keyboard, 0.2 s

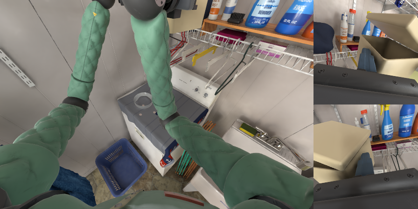R 105 40 466, 62 10 78, 78 0 -63, 0. L 14 38 597, 98 -1 18, 18 0 -98, 0. Head 1 47. Camera 779, 0 74 67, 100 0 0

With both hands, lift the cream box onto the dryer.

R> a16 f47 s3 L> a15 f46 s3
